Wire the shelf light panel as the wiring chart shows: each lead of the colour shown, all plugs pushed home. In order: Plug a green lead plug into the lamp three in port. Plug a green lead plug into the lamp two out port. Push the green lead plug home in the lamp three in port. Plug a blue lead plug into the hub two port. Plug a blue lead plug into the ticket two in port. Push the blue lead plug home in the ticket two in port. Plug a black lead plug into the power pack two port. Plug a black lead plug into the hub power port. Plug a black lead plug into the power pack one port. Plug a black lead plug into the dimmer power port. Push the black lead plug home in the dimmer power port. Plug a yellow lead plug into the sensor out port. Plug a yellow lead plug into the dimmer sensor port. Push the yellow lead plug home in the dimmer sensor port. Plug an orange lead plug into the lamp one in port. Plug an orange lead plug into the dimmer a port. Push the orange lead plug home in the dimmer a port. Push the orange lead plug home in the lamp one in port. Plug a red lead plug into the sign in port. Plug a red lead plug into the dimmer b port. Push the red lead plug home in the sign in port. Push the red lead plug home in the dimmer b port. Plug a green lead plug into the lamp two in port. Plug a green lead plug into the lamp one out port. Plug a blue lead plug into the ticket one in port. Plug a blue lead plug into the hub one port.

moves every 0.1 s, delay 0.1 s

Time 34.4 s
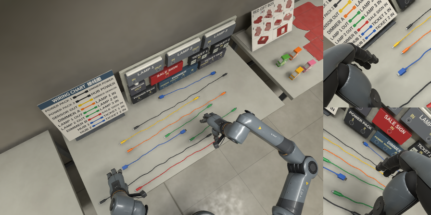C565 R558763343500600500454500589096t517487622i529606624m506607625r482607621e648746295 L454771280500600501546501411096t517513622i529394623m506393625r482393621e448780189

hold
Lm500502500
Lm500519499r501511502
Lm500544486r504542495
Li500501500m500556464r505563468
Lm500543457r504553450
Lm500520468r501526456
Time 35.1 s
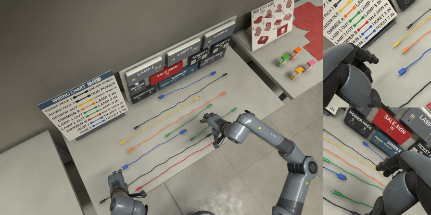C565 R558763343500600500454500589096t517487622i529606624m506607625r482607621e648746295 L454771280500600501546501411076t517513622i529395624m506446601r487448605e448780189

Lr500505477
Lm500501494r500501492
Lm500500495r500500495
Rm500498500 Lr500499496
Rm500481499r501490501
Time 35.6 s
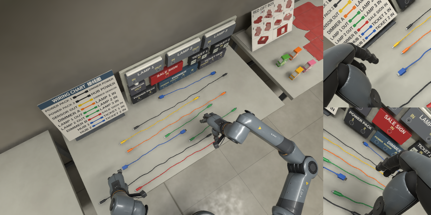C565 R558763343500600500454500589096t517487622i529606624m506607625r482607621e648746295 L454771280500600501546501411071t517513622i529395624m506456576r487461568e448780189

Rm500456486r504458495
Ri500499500m500444464r505437468
Rm500457457r504447448
Rm500480468r501475453
hold
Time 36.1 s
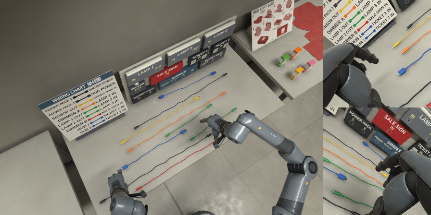C565 R558763343500600500454500589072t517487622i529605624m506546587r487541582e649746295 L454771280500600501546501411071t517513622i529395624m506456575r487460567e448780189

Rm500498494
Rm500500495r500500497
R500498500 L500498500
R500492500e500492500 L500492500e500492500
R500484500e500484500 L500484500e500484499
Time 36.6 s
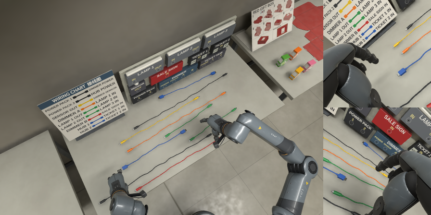C565 R558762343500600500454500589071t517487622i529605624m506544575r487540567e648746295 L454771280500600501546501411071t517513622i529395624m506456575r487460567e448780189

R500478499e500479500 L500478499e500479500
R500474499e499478501 L500474499e499477502
R500475500e499478501 L500475500e499477503
R500479500e500480500 L500479500e500480501
R500482500e501481500 L500482500e500481500
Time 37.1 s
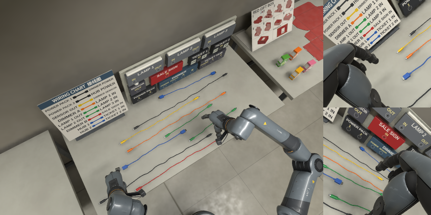C565 R558750343500600500454500589071t517487622i529605624m506544575r487540567e648735295 L453758280500600501546501411071t517513622i529395624m506456575r487460567e447769190

R500482500e500481500 L501482500e500482500
R500482500e500482500 L500482500e500482500
R500482500e500482500 L500482500e500482499
R500482500e500482500 L500482500e500482499
R500483500e501482500 L500484500e501482499
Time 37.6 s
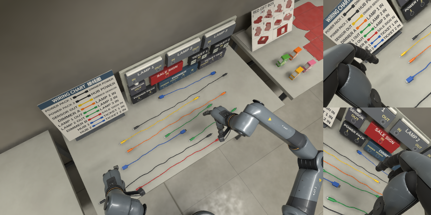C565 R558740343500600500454500589071t517487622i529605624m506544575r487540567e648725295 L454748280500600501546501411071t517513622i529395624m506456575r487460567e447759190

R500488500e502484499 L500488499e501485496
hold
hold
hold
R500499500 L500499501
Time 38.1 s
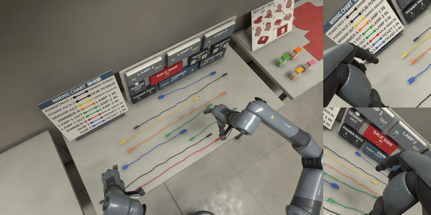C565 R558736343500600500454500589071t517487622i529605624m506544575r487540567e648719295 L454744279500600501546501411071t517513622i529395624m506456575r487460567e448753188

hold
R501501499t500503501i499492501 L501501500t500497501i499508502
R500507497t500508502i499486502 L502507499t500492502i499514502
R500514495t500512502i499484498 L504514498t500488501i499515498
R500520493t500510501i499487493 L506521498t500490501i499511495
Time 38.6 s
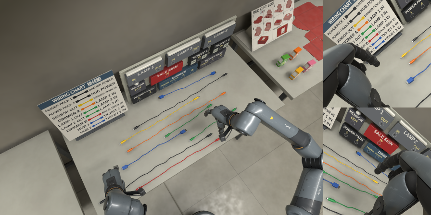C565 R558738342500600500454500589061t517492623i528595625m506544575r487540567e649719294 L454746279500600501546501411060t517508623i528406625m506456575r487460567e448754188

R500522492t500510498i499488487 L507522498t500490498i499510489
R500514495t500510493i499489487 L504514498t500490492i499512486
Rt500511487i499490491 Lt500488486i499511489
Rt500511486i499490496 L500500500t500488486i499510494
Rt500510490i499494499 Lt500489491i499509499
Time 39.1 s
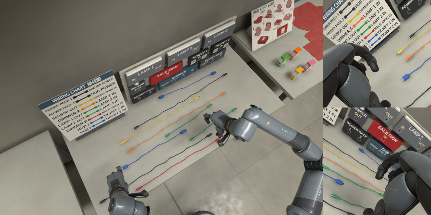C565 R558745340500600500454500589032t517510615i526574609m506544575r487540567e651721293 L456754279499600501546501411032t517489614i527425609m506456575r487460567e450757184

Rt500511495i499495500 Lt500489496i499505500
Rt500510498i499495500 L499502500500500501500t500490499i499505500
Ri500499500 L497507501499499503500t500497499i500501499e502503500
Rt501502499i500496498m500500499r500500499 L495514502498498506500t501497499i500506498m500500498r500500498e505507501
Rt500498500i500498500m500500501r500501500 L494521503497498509500t500501500i500502500m500500501r500500501e506510500
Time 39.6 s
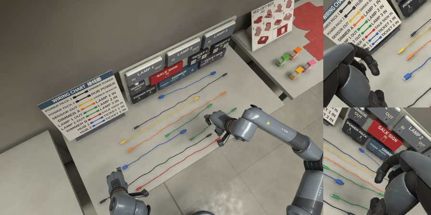C565 R558745340500600500454500589015t517524608i526567609m506544575r487540567e651721293 L455756279496600500547502412015t517476608i526433608m506456575r487460567e450758184

Rt500501500m500500501 L493527502496498512500t500498500m500500501r500500501e508512499
Rt500503500m500500501r500500501 L494531501496498514500t500498500m500500501r500500501e510514499
Rt500504500 L497532500496498517500t500494498i499505498m500500498r500500498e511516498
R500500499t500504499i499495498m500500498r500500499 L500532499495500519500t500498500i500500501m500500499r500500499e513517498
Rt500509497i499490496m500500497r500500497 L504531497494501520500t500497499i500503499e514517497
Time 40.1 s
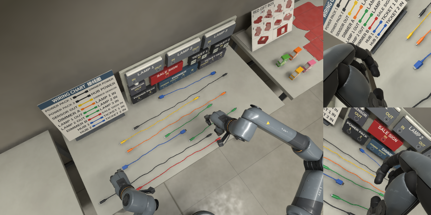C565 R558745340500600500454500589011t518526607i526565609m506544575r487540567e651721293 L451772280471595492549508413009t518472607i525437608m506456574r487460566e455765184

Rt500501500i500501500m500500499r500499500 L510528496495502521500t500501501i500497501m500500501r500500501e515516497
Rm500500501r500500501 L515523496496504521500e515516496
L518518496497505520500e514515496
L519514495497505518500e513513496
R500499500 L519510495498505516500e512510496
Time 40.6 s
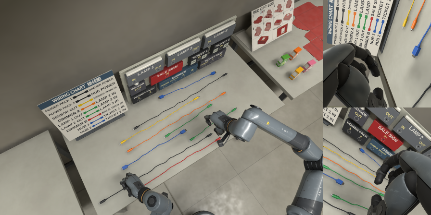C565 R558745340500600500454500589009t518528607i526565609m506544575r487540567e651721293 L457784277436576487539518410010t518472607i526435609m506456575r487460567e463774182

L518507496499505513500e510508497
L515504497499504509500e507506498
L509503498499502505500e505504499
L504501499
L501500500
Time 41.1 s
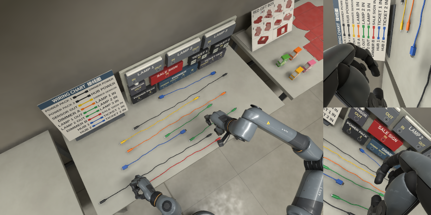C565 R558745340500600500454500589010t517528607i526565609m506544575r487540567e651721293 L464787276423563490529522407010t518473607i526435609m506456575r487460567e468778180

L500500500500500500500
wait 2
R499500499
R496501498499500502500
R491503497498500506500
R487504495496501510500
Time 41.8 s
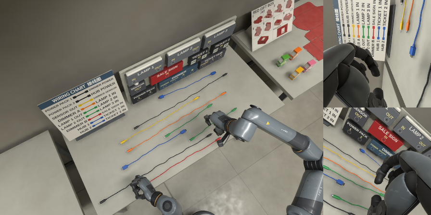C565 R557745339499600500454500589010t518528607i526565609m506544575r487540567e651721293 L464787276423563490529522407010t518473607i526435609m506456575r487460567e468778180

R482504492494502513500e501505499
R477504490492502516500e501504499
R473504487490503519500e500507499
R469502485487504523500e502509498
R468499484484505526500e503512497
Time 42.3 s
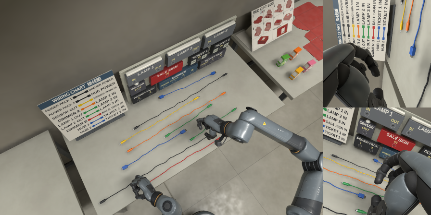C565 R545747334472595488458499591010t518528607i526565609m506544575r487540567e651725292 L464787276423563490529522407010t518473607i526435609m506456575r487460567e468778180

R468495483481507528500e502514497
R468490484478508531500e503514496
R470485486474510533500e501516496
R474480489470511535500e502517495
R478476493466512537500e500518495
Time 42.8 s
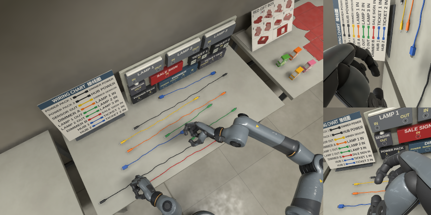C565 R526742325425556465468515593010t518528607i526565609m506544575r487540567e652732291 L464787276423563490529522407010t518473607i526435609m506456575r487460567e468778180

R484473499462514538500e501520494
R491473505459514539500e499521494
R498475511456513540500e497523494
R505480517452513541500
R511487521450512543500e493526493
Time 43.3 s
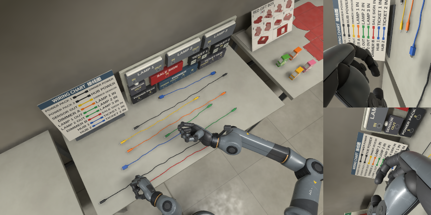C565 R518725326408467480463555575010t518528607i526565609m506544575r487540567e652742288 L464787276423563490529522407010t518473607i526435609m506456575r487460567e468778180

R516496523450512544500e491528492
R521507524450511544500e490527492
R525518523450511544500e490525491 L500500500
R526529520452511543500e489525490
R526539515455512542500e488524490
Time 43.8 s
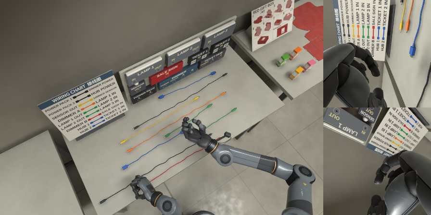C565 R530724341465425556422557527010t518528607i526565609m506544575r487540567e647756284 L464787276423563490529522407010t518473607i526435609m506456575r487460567e468778180

R525545508458514541500e488523490
R524549501461515540500e488521489
R522552495465516537500e488519489
R519550489469517533500e488518489
R517548484472518530500e489516489
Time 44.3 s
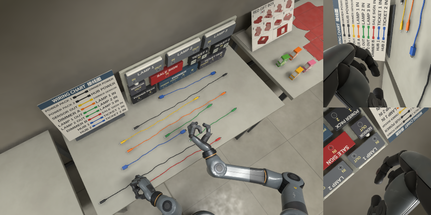C565 R546751346525485596404503526010t518528607i526565609m506544575r487540567e642768278 L464787276423563490529522407010t518473607i526435609m506456575r487460567e468778180

R515544480475518526500e489514490
R512540478479517522500e490513491
R510535478482516519500e491512491
R509528480485515516500e492509492
R507523481488513512500e493507494
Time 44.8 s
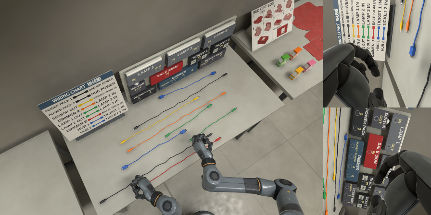C565 R555777335548543577423479560010t518528607i526565609m506544575r487540567e637775272 L464787276423563490529522407010t518473607i526435609m506456575r487460567e468778180

R506518484491511509500e494506495
R504512488493508506500e495505496
R502507492495505504500e497503498
R501504496498503502500
hold
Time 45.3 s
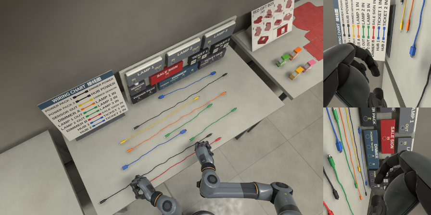C565 R558787326551562559439478576010t518528607i526565609m506544575r487540567e634778269 L464787276423563490529522407010t518473607i526435609m506456575r487460567e468778180

hold
R500499500
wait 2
R489509495500504500500 L491504492500498500500
R477518488500509500500 L481509484500495501500
R468524483500513499500 L473513478500493501500
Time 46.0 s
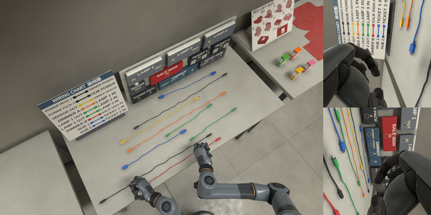C565 R555790325554563556444478580010t518528607i526565609m506544575r487540567e631780269 L462788274423563489531522408010t518473607i526435609m506456575r487460567e468778179

R463527482500515499500e441517482 L470515475500492501500
R467524483501514499500e445516472 L474513477500492501500
R475519486501510499500e458510476 L480510482500494501500
R488511492500505500500 L490505491
R497503498 L498501498
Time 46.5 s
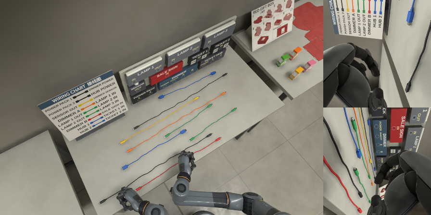C565 R539802315567561543463478590010t518528607i526565609m506544575r487540567e604787259 L448795262424561479542522412010t518473607i526435609m506456575r487460567e466775167

hold
hold
hold
hold
L500500500 B500500498
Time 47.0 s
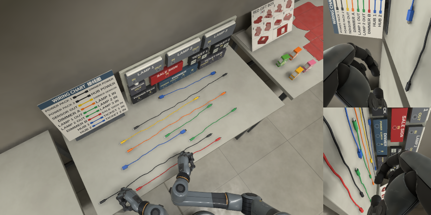C565 R539802315567561542463478590010t518528607i526565609m506544575r487540567e603788259 L448795262424561479542522412010t518473607i526435609m506456575r487460567e466775166

B501500493
B503500484
L500500500 B505500474
R501501501 L500500501 B506500466
R501501501500501500500 B507500459
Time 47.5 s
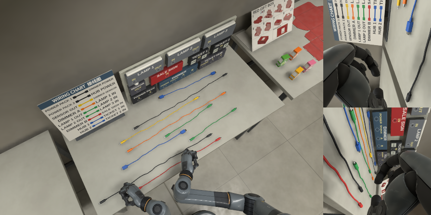C565 R545802318569561539468478592010t518528607i526565609m506544575r487540567e605788258 L452795270423561483537522410010t518473607i526435609m506456575r487460567e464775172

L501500501 B508500452
B509499446
R501500500 L501500501 B510499440
B511499435
B512499430
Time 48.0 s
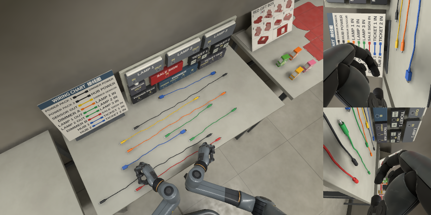C565 R570802325576561523488478597010t518528607i526565609m506544575r487540567e616788255 L469795297421561499518522404010t518473607i526435609m506456575r487460567e462775197

R501500500 B513499426
B513499423
B513499421
L501499500 B514499419
B514499418
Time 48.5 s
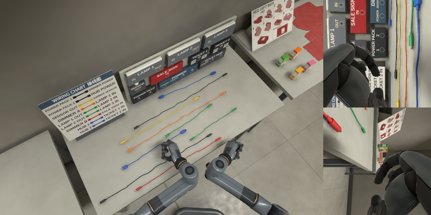C565 R608802326579561500517478596010t518528607i526565609m506544575r487540567e631788246 L503795329424561522490522403010t518473607i526435609m506456575r487460567e466775234

B514499418
B514499420
B514499422
B513499425
B512499428
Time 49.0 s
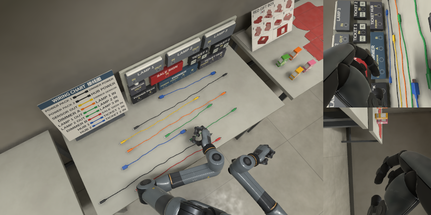C565 R645802316575561476545478586010t518528607i526565609m506544575r487540567e643788232 L546795350434561544461522411010t518473607i526435609m506456575r487460567e483775272

B511499433
L499500499 B510499439
B510499445
B509499452
B507499458
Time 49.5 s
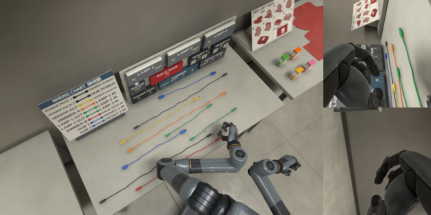C565 R672802300567561459565478573010t518528607i526565609m506544575r487540567e649788219 L583795357447561559441522423010t518473607i526435609m506456575r487460567e504775297

B506499466
R499499500 B505499473
L499499500 B503499481
R499500501 B501499489
L498500500 B502499497
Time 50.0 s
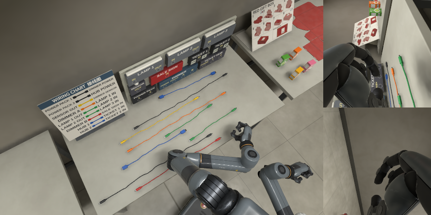C565 R682802291563561452572478566010t518528607i526565609m506544575r487540567e651788212 L600795357453561564433522430010t518473607i526435609m506456575r487460567e517775307

R499499500 B508499504
B518500510
B529500517
B538500523
R501502503 B546501528
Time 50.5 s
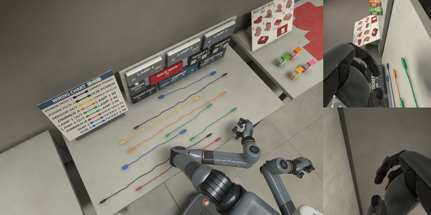C565 R686802300564561453571478567010t518528607i526565609m506544575r487540567e656788218 L603794364452561563434523428010t518473607i526435609m506456575r487460567e520775312

L499500501500499500500 B554502532
B560502534
B563502533
B565503535
R500500500500499500500 B567503536
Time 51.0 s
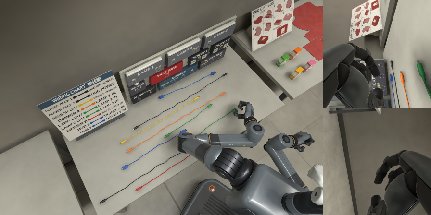C565 R696802337568561461563478575010t518528607i526565609m506544575r487540567e674788250 L607794392445561557443522421010t518473607i526435609m506456575r487460567e530775329

B566503533
B562503530
B557502528
B551502523
B544502520
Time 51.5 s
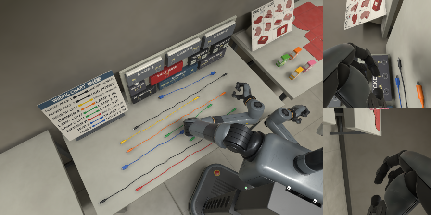C565 R703802378573561470553478582010t518528607i526565609m506544575r487540567e692788290 L607795421439561550453522415010t518473607i526435609m506456575r487460567e538775349

B535501516
R500499498 L500499499 B525501510
L501499498 B515501505
B505501503
R499498498 B499501506
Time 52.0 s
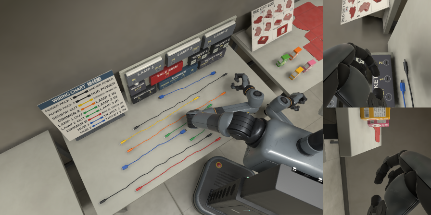C565 R704802395574561473549478585010t518528607i526565609m506544575r487540567e699788310 L607795434436561547457522412010t518473607i526435609m506456575r487460567e542775361

B498501515
B498501526
L499501501 B498501535
R499500501 B498501543
L498499499 B497501551
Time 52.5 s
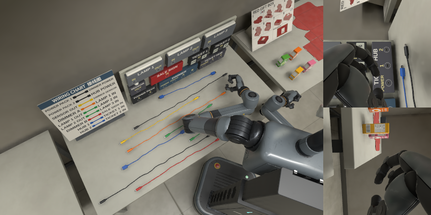C565 R695802400576561480541478588010t518528607i526565609m506544575r487540567e697788314 L594795431432561541465522409010t518473607i526435609m506456575r487460567e537775354

R499500500 B496501558
R499500500 B496501564
B495501570
B495501574
B495500579
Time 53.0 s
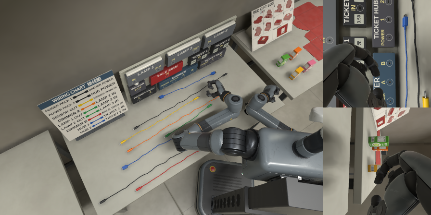C565 R666802412579561498520478596010t518528607i526565609m506544575r487540567e689788328 L562795418425561524487522403010t518473607i526435609m506456575r487460567e525775332

L499500499 B495500582
B494500583
B494500582
B494501581
B494501580
